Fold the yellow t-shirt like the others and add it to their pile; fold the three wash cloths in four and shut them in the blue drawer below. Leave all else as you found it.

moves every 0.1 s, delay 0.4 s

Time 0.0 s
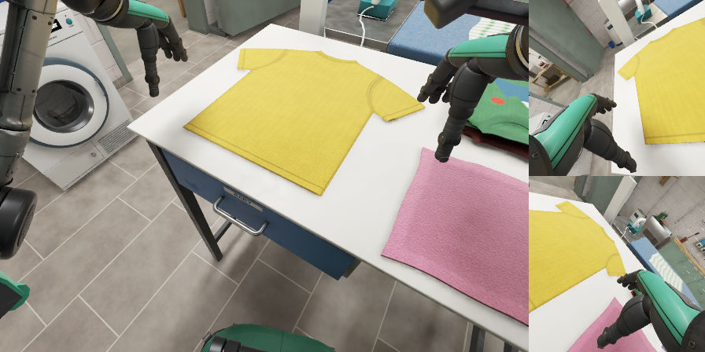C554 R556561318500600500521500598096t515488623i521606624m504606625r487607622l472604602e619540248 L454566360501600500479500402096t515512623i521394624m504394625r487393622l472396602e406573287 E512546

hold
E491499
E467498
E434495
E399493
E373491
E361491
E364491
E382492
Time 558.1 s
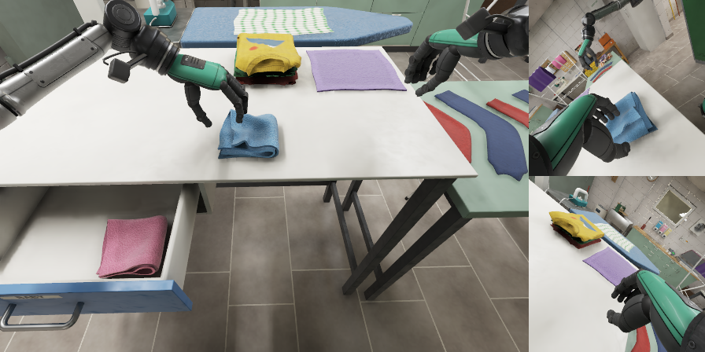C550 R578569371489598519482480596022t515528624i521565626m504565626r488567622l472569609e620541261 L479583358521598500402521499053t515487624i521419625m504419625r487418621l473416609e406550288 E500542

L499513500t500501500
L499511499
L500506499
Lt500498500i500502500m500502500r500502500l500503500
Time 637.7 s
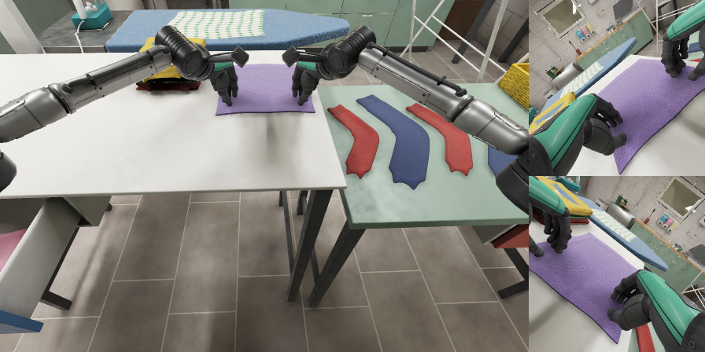C550 R522592393486598515481482597016t515531624i521563625m504563625r487563622l473566609e581553294 L479592392514598515482518403018t515470624i521437626m504437625r487437621l473435609e416548294 E500542

R502502467 L502501467500500501500t500502501
R502502467t500494501 L502501467
R502502467 L502501468
R502502468 L502501469
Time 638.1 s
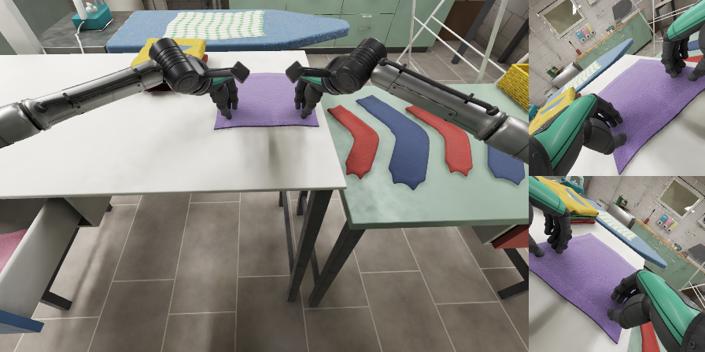C550 R523592380486598515481482596015t515532625i521563625m504563625r487563622l473566609e592554288 L480593379514598515482518403018t515470624i521437626m504437625r487437621l473435609e407549289 E500542

R502502470t500494500 L502501470
R502502472 L502501471e489498491
R502502474t499494500 L502501473
R502502475 L502501475
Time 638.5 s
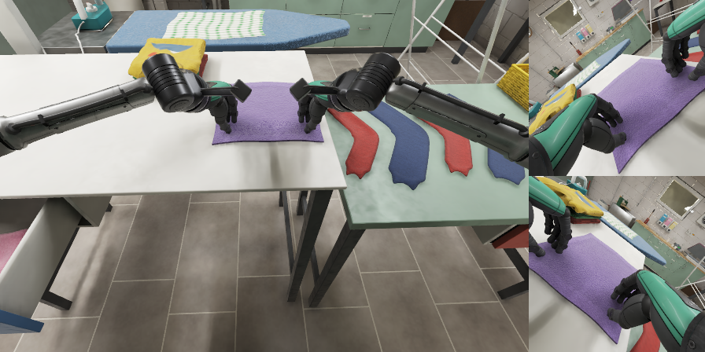C550 R524592367486598515481482596016t515532625i521563625m504563625r487563622l473566609e600555282 L480593366513598516482518403017t515469625i521437626m504437625r487437621l473435609e400549284 E500542

R502502478 L502501478
R501501480e509497492 L501501481
R501501484t499495502e507496494 L501501484
R501501487 L501501487
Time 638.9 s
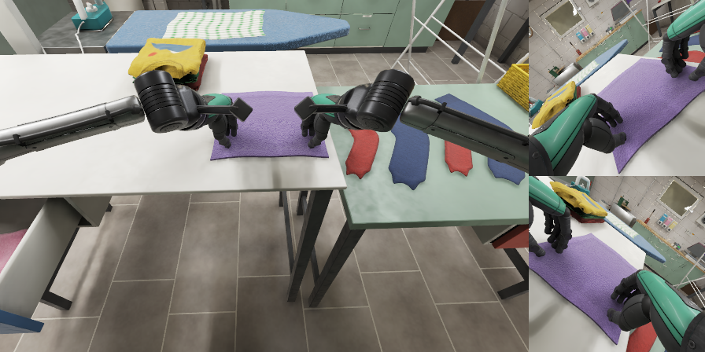C550 R524592355486598515481482597017t515530624i521563625m504563625r487563622l473566609e606555276 L481593354514598516482518403016t515469625i521437626m504437625r487437621l473435609e395549280 E500542

R500501491t500495502 L501501490t500504500
R500502494 L501501494
L500501497
Rt500495501
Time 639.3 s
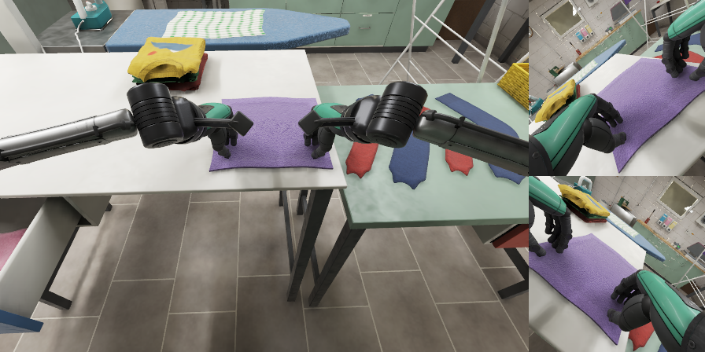C550 R525592347486598515481482597017t515530624i521563625m504563625r487563622l473566609e610554272 L482592346514598516482518403016t515468625i521437626m504437625r487437621l473435609e393550277 E500542

R500502500
hold
Rt500494501i500501500m500501501r500501500l500501500 Lt500505501i500499500m500499501r500498500l500499500
R500498502t500493500m500501500 L500497501
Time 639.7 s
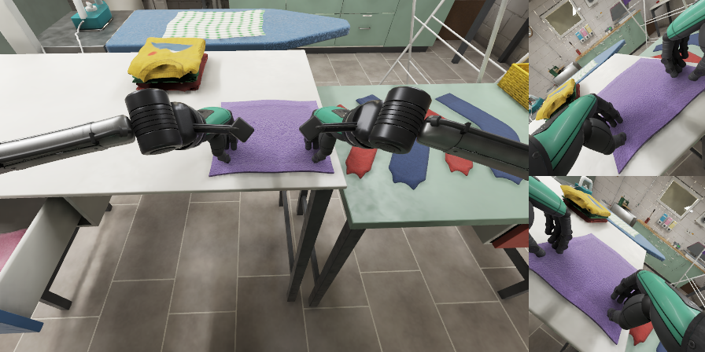C550 R525592345486598515481483597017t515531625i521563625m504563625r487563622l473566609e611554271 L482592344514598515481518403017t515469624i521437626m504437625r487437621l473435609e392550276 E500542

R500494503i500501500m500501500r500501500 L500492502499500500500t499506501i500498500m500498500r500498500l500498500
R500489505499500500500t500492500i500502500m500502500r500502500l500502500 L500487505t499506501i500498500r500498500l500498500
R500486507t500497500i500502500m500502500r500503500 L500485507499500500500t500501500r500499500
R501487512498500499500t500502500i500503500m500502500l500502500 L500487511498500500500i500498500m500498500r500498500l500498500
R501490516498501499500m500502500r500502500l500502500 L499491515498500501500t500498499r500499500e506492508
R500493524497501499500i500502500m500502500 L498494523497499501500t500499500i500498500m500498500r500498500l500498500e510492511
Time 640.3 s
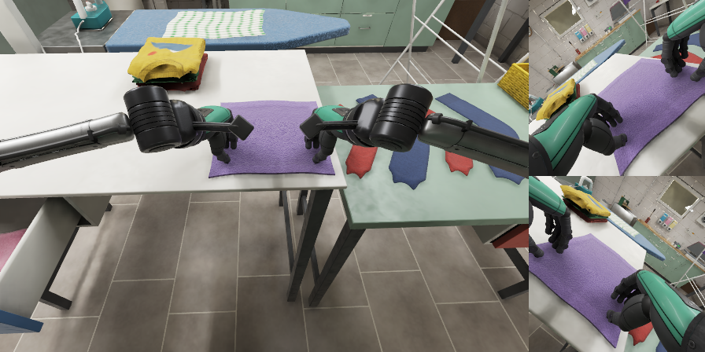C550 R525591345486598514481483597022t515526625i521563625m504564625r487564622l473567609e611554271 L482591344513598515481517403022t515473625i521436626m504436626r487435622l473434609e392549276 E500542

R500495531497501498500m500502500r500502500l500502500 L497495531496499502500
R500496537497501498500t500499500i500502500 L497495537496499502500t500501500i500498500m500498500r500498500l500498500
R500496540496501498500t500499500i500501500 L497496540496499502500i500499500m500499500r500499500l500499500
R500496541496501498500i500501500m500501500r500501500l500501500 L497496541496499502500t500502500i500498500m500498500r500498500l500498500
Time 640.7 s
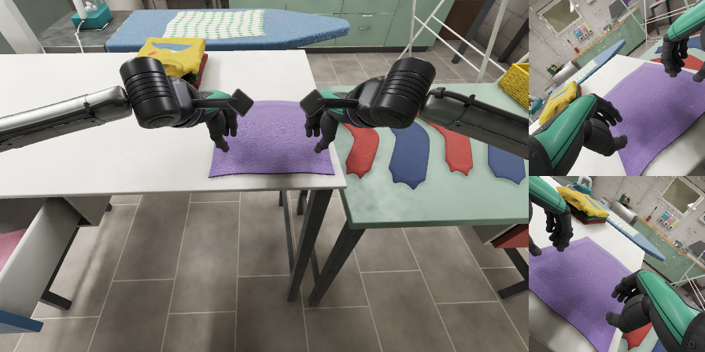C550 R525586349487598512481486597026t515525625i521566625m504566625r487567622l473569609e609552274 L482586348513598512481515403025t515474625i521434626m504434625r487433622l473431609e394547279 E500542

R500496541496501498500t500499500e474493521 L497496541497498502500t500501500i500499500m500499500r500499500l500499500
R501498538497502498500t500498500i500502500m500502500r500502500l500502500e474491520 L497497538497498501500t500502500i500498500m500498500r500498500l500498500
R501498534497502498500 L497499534497499501500
R500501530498501499500 L498502530497499501500
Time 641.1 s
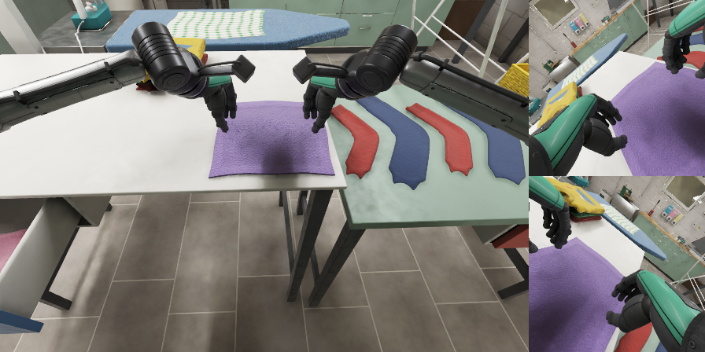C550 R525585363490599506482492598028t515525625i521568625m504568625r487569622l473571609e601551282 L480585362510599506483508402027t515474625i521432626m504432625r487431622l473430609e401545285 E500542

R500504527498501500500 L499505527498499501500
R501508525498501500500 L499509525498499500500
R501510524498501499500 L499510523498499500500e524498509
R500510519499501499500 L499510518498499500500
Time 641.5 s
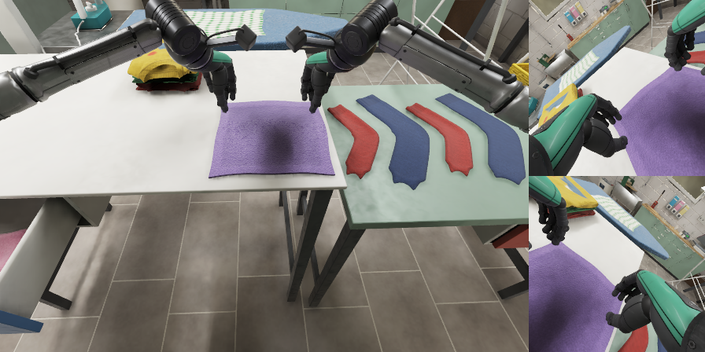C550 R526584379493600500484498599031t515524625i521570625m504570625r487571622l473572609e589548291 L479584378508600501484502401031t515476625i521430626m504430625r487429622l473428609e411543292 E500542

R500508513499501500500 L499508513499499501500
R500505506 L499505506
L500501502
hold
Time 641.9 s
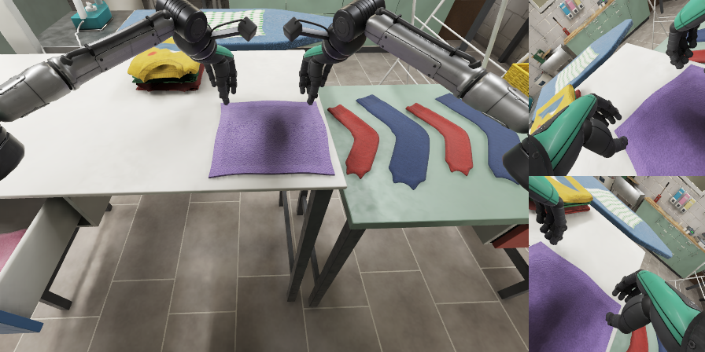C550 R526587390493600496485503599032t515523625i521570625m504570625r487571622l473573609e579547296 L479587389507600496485497401032t515476625i521430626m504430625r487429622l473427609e421543296 E500542

hold
hold
hold
R500501499 L501501499
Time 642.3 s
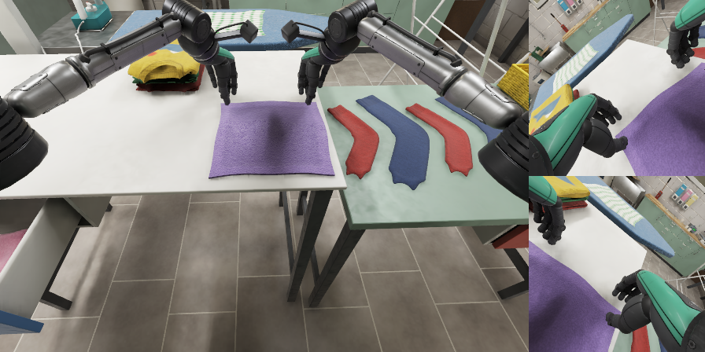C550 R526589393493600495485504599032t515523625i521570625m504570625r487571622l473573609e574547297 L478589392506600495486496401032t515476625i521430626m504430625r487429622l473427609e426543298 E500542

R500502499 L501503499
R500504498 L501505498
R500505498 L501506497
R500506498 L501506497
R500506498 L500506498
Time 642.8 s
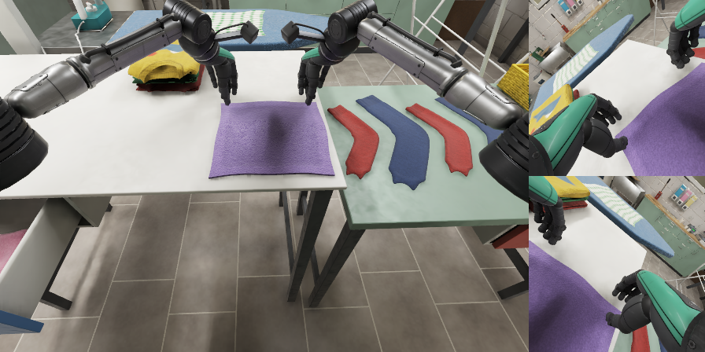C550 R526590393493600496486503599032t515523625i521570625m504570625r487571622l473573609e575547297 L478590392506600496486496401032t515476625i521430626m504430625r487429622l473427609e426543298 E500542

R500505499 L500505499
R500504499 L500504499
hold
hold
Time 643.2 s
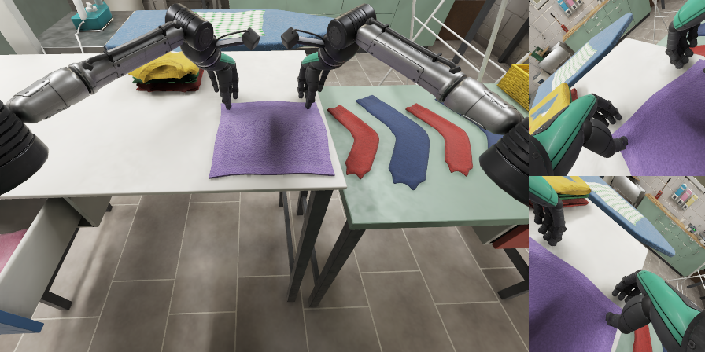C550 R526592392493600496486503599032t515523625i521570625m504570625r487571622l473573609e575548297 L479592391506600496486496401032t515476625i521430626m504430625r487429622l473427609e425544297 E500542

Rt500502500i500498500m500498500r500498500l500498500 Lt501498500i500502500m500502500r500502500l499502500
Rt500505499m500499500r500494500l500494500 Lt501495499i500504499m500501500r500507500l499506500
R500501499t501512497i500494499m500497499r500494500l500494500 L500501499t501489497i500507498m500503499l500506500
Rt502522494i499489497m500495498r500495500 Lt502480494i500511497m500505498l500505500
R501501498t503529489i499484495m501492497l500498500 L499500498t503472490i499514496m500508498
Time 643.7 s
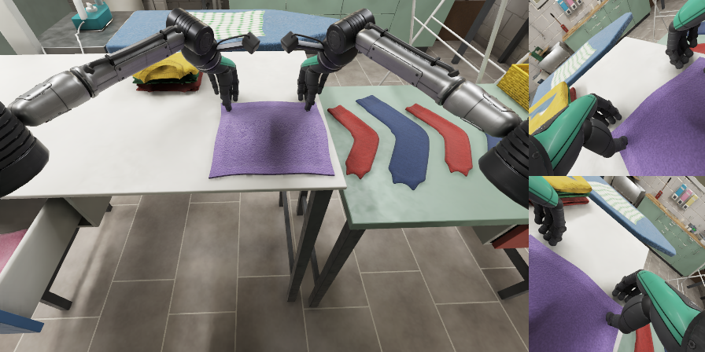C550 R526593392493600496486503599031t515524625i521570625m504570625r487571622l473573609e576549297 L479594391506600496486497401032t515476624i521430626m504430625r487429622l473427609e425545297 E500542

R501500497t504529486i499484494m501490497r500498500l500498500 L499499497t503471487i499515495m500509497r500501500
R501499496t503521489i500487495m500492498r500497500l500497500 L499499496i499513495m500507498r500503500l500502500
R501499496t503521489i500485495m500494499r500497500l500497500 L500500496t503479489i500515494m500506498r500504500l500503500
R501500496t503522489i500484495m500494499r500497500l500496500 L500500496i500517494m501506498r500504500l500504500
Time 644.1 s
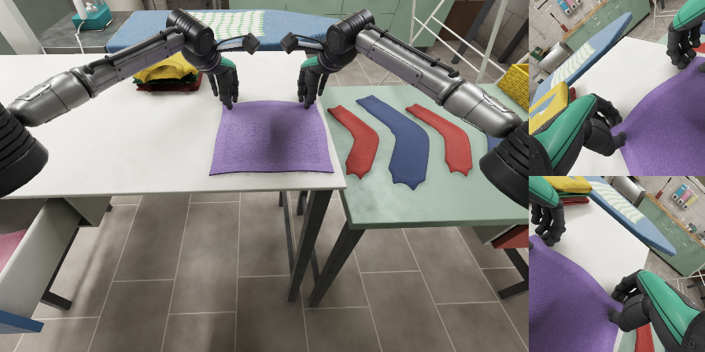C550 R526593392493600495485503599008t516540621i520561623m504566624r487564622l473567609e576549296 L479594391506600495486496401009t516461620i521439623m504434624r487436622l472434609e425545297 E500542

R500500496t503522488i499483494m500494498r500497500 L499500496t503479489m501507498r500503500
R501500495t503523488i499482494m500493498r500497500l500497500 L499500495t503478488i499518493m501508498r500503500l500503500
Ri499481493r500497500l500497500 Li498519493m500508498
Rt503524487m500492498 Lt502477488l500502500
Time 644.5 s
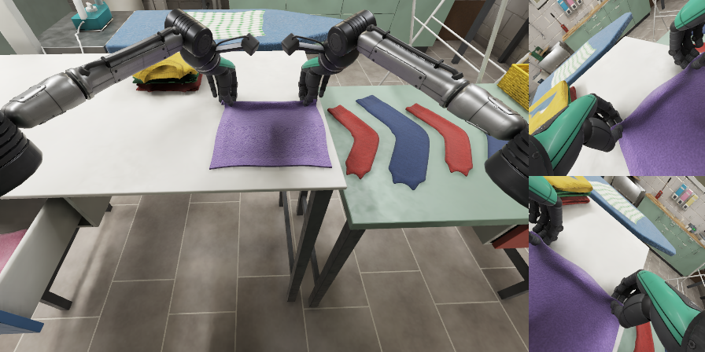C550 R526593391493600496486503599000t517545619i521561624m504560623r487561622l473564609e578550296 L479594389506600496486497401001t516455619i521440624m504439623r487439622l472436609e423546297 E500542

Ri498480492r500498500l500498500 Lt502477487m500508497r500502500l500502500
Rt503524486r500498500 Lt503476487i500521492m500508497l500502500
Rt503525486i498479492m501492496l500498500 Li500521492
R500500500 Lt503475487m501508497r500501500l500501500
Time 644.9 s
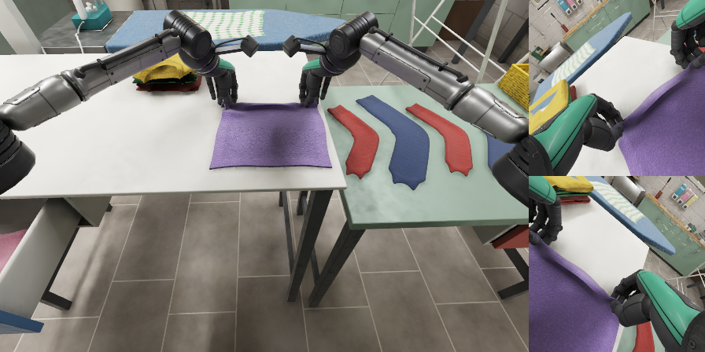C550 R527593389493600496486503599000t517546620i522561625m504559624r487558622l472560609e579550295 L478594388506600496486497401000t517455620i522439624m504440624r487442622l472440609e422546296 E500542

Rr500499500 Lt502475486i496522491m501508497r500502500l500502500
Ri497478491m501491496 Lt502475486
Rr500499500 Li500523491
Rt503526485l500499500 Lt503475486l500501500
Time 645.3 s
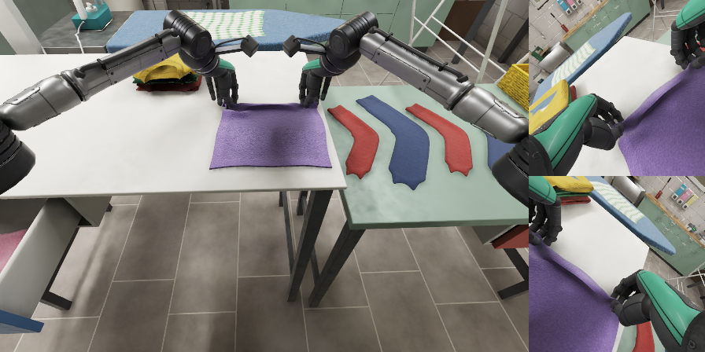C550 R526593389493600496486503599000t517546620i523561625m504558624r487555622l472557609e579550295 L478593388506600496486497401000t518454620i522440625m504442624r487444622l472442609e422546296 E500542

Li502523491m501508497r500501500
Lt500474485i498524490l500501500
Lr500501500
Ll500501500
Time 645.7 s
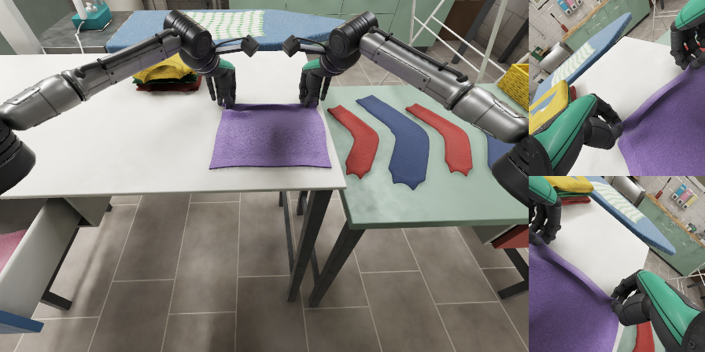C550 R526593389493600496485503599000t516546620i521561625m505558624r487554622l472556609e579550295 L478594388506600496486497401000t519454620i520440626m504444624r487446622l472444609e422546296 E500542

R500500500 L499500500r500501500
R500498500501500499500 L499498499501500500500
R500495499502500500500 L499495499502500500500
R501491497503500500500r500499500 L499491498503500499500
R501487496504500501500 L499487497504500499500m500506498
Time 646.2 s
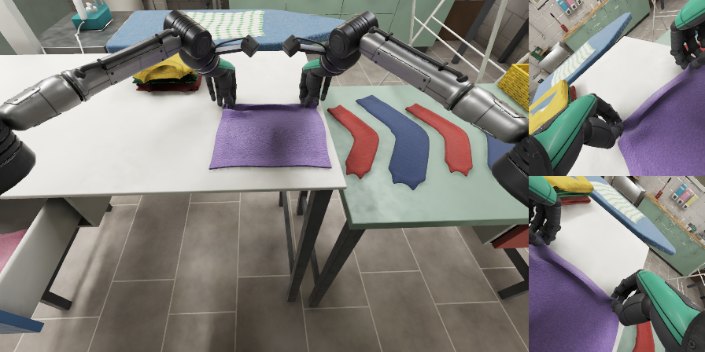C550 R526593389493600496485503599000t516546620i521561625m505558624r487554622l472555609e579550295 L479594388506600496486497401000t519453621i519440626m504446623r487447622l472445609e422546296 E500542

R501485495505500501500 L499485496505499499500
R500486494505500501500 L500485495506500500500t502474485i501525490
R500487493506500500500e514496495 L500486494506500500500e486494495
R500487492506500501500 L500486492506500499500t502473484r500501500l500501500
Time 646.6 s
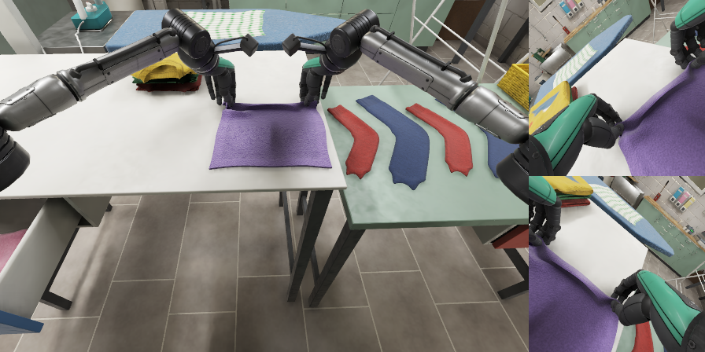C550 R526592388493600498485501599000t516546620i521561625m505558624r487554622l472555609e581550294 L478592387507600498486499401000t519453621i519439626m504446623r487448622l473446609e420546295 E500542

R500486489507500501500 L500485490507500499500i500525489m501506497
R500485487507500501500 L500485487507500499500t501472484
R500486485508500501500 L500486485508500499500
R500487484508500502500 L500487485508500499500l500501500
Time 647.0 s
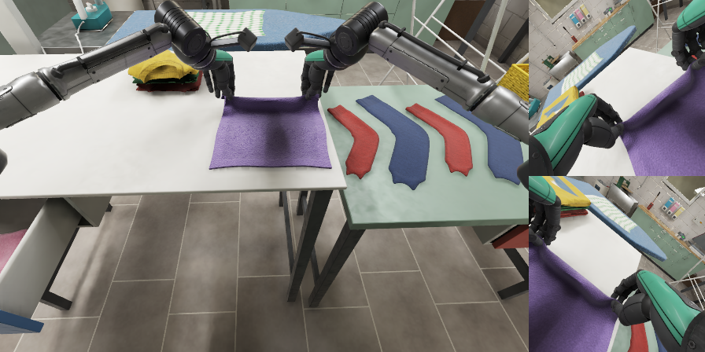C550 R526586387492600506485493599000t516546620i521561625m505558624r487553622l472555609e586549293 L478586386508600506486507401000t519454621i519440626m504447623r487448622l473446609e415544294 E500542

R499490484508500502500 L500490485508500499500i496526489m500505498r500501500
R499492484508500501500 L500492484508500499500
R500495484508500501500i499477491 L500495484508500499500
R500497483508499501500m500490496 L500497484509501498500t500472483l500501500
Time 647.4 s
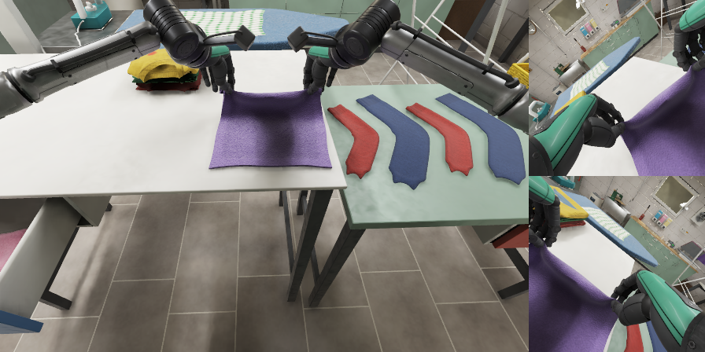C550 R526580382491598516486482597000t516546620i521561625m505558624r487553622l472555609e593549289 L478580381509598517487518402000t521453621i523440626m504449623r487449622l473447609e408543290 E500542

R500499482508499501500 L500499483509501498500i497527488
R500499482509499502500 L500499482508501499500
R500499482509498502500t505527485l500499500 L500499482508501499500
R500499481508498501500 L500499482508502499500
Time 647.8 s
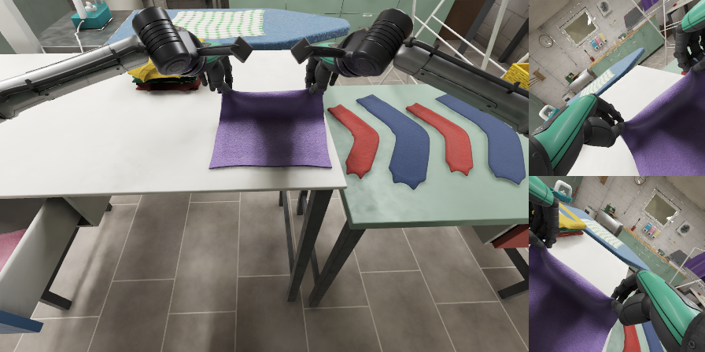C550 R526576376489595528486470595000t515546620i520561626m505558624r487553622l472555609e599550284 L478576375511595528487529405000t521453621i522439627m504450623r487450622l473448609e401544286 E500542

R500499482508499501500i501476490 L500500482508502499500e489503488
R500500482507499502500r500499500 L500501482508501499500e489503488
R500504482507499502500 L500503482508501499500
R500507481507499501500t504526485m501489496l500499500 L500507482507501499500
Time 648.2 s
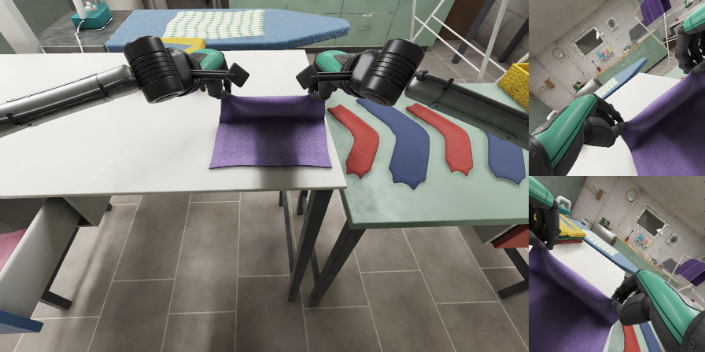C550 R526576369486591540485458590000t515546620i518561626m504558625r487553622l472555609e605553277 L479576368513591540486541410000t520453621i522439627m504450623r487450622l473448609e396547281 E500542

R500511480507498501500i493480491m501489495r500499500e510504484 L499511481507501499500
R501514480507498501500 L499514480507501499500
R501516480507499502500t504526485m500488495 L499517479507501499500
R500517480507499502500i494479491 L500518480507501499500r500501500
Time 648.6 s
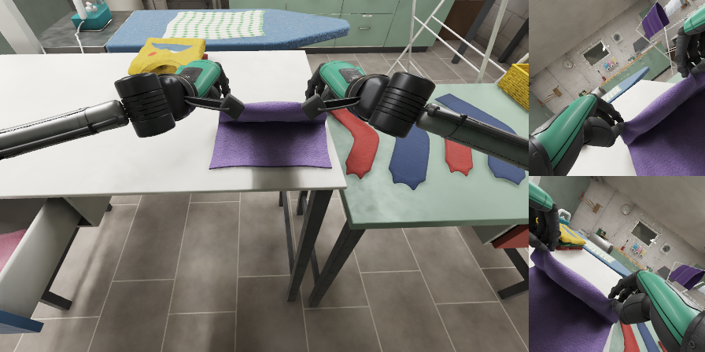C550 R526576362484585549485448584000t516547621i527558626m504558625r487553622l472555609e610555271 L479576361516585550485552416000t520453621i522439627m504450623r487450622l473448609e391549276 E500542

R500517482506499501500 L500517483506501499500
R500515485505499501500t505527484r500499500l500499500 L500515486505501499500
R500511490503499501500t505527484i496478490 L500511490503501499500
R500507493502499501500 L500508493502501499500
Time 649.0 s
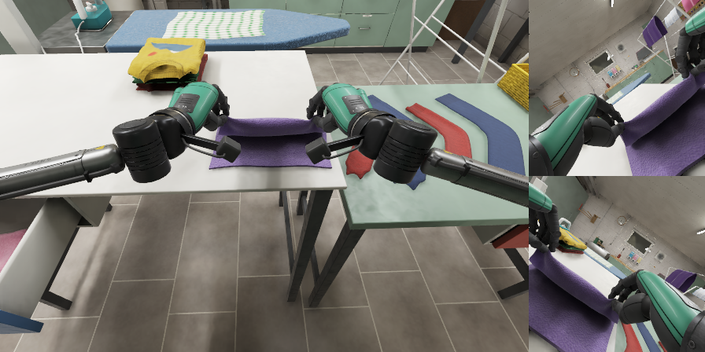C550 R526581354481580558484440578000t516548621i526558626m504558625r487552622l472554609e614558264 L479581353518580558485560422000t520452621i522439627m504450623r487450622l473448609e388554270 E500542

R500504497
Ri501476489m502487494
hold
hold
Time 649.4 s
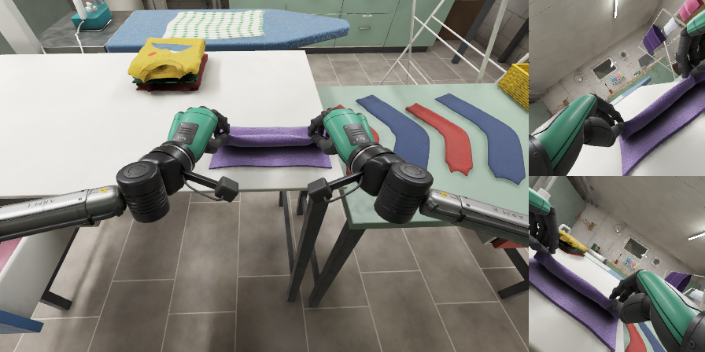C550 R526587348479575563484434573000t514548621i522558626m503558625r487551622l472553609e616561259 L479587348520575563485566426000t521452621i522439627m504450623r487451622l473448609e386558265 E500542

hold
R500499499499500499500t508526485i500477490m502487494 L500500499499500500500t500473484i498527489
R500500499498500499500t506517492i500482493m502490496r500502500l500502500 L500500499498500501500t498482491i498521492m500501499r500497500l500498500
R500500498497500499500t504498500i501494497m501498498r500508500l499507500 L500500498497500501500t496502500i500508497m500494502r500492500l500495500
R500501498495500499500t503488503i501499499m501499499l499507500 L500501497495500501500t495511503i501504499m500493503l500493500
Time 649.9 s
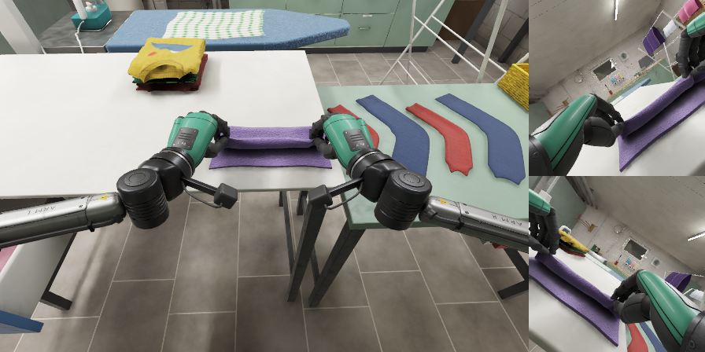C550 R526588347479574564484433573000t512548621i520559626m503558626r487551622l472553609e616562258 L479588347521574564485567427000t521452621i522439627m504450623r487451622l473448609e386559264 E500542

R500501497494500499500t503481504i500505499m501505499r500511500l499510500 L500501497494500501500t495518503i500498498m500486503r500489500l500491500
R500501497494500499500t503480503i499507499m501507499r500508500l501508500 L500501497494500502500t494521503i499496498m500485502r500491500
R500501496494500498500t501489501i500506500m500506500l501506500 L501501496494500501500t498512501m500491500l500492500
R500501495493500498500t500498500i500501500m500501500 L501501495493500501500t500501500i500499500m500500499r500499500l500496500
